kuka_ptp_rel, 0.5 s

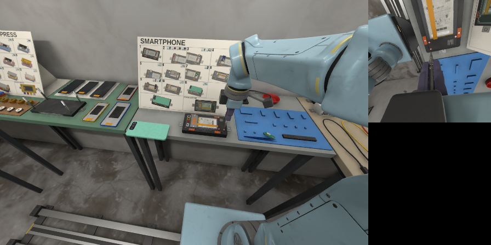R joints -10 -3 6 111 -24 86 -99, 381 93 102, 0 0 -100, 100 -1 -1, 7. Torso joints 258. Base. Head 8 46. Camera 20 196 427, 69 10 -72, 14 -99 0

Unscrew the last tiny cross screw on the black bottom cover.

PTP_REL {A1 1.99, A2 -0.28, A3 2.04, A4 0.19, A5 0.44, A6 -0.78, A7 52.42}
GRIP(0.0)
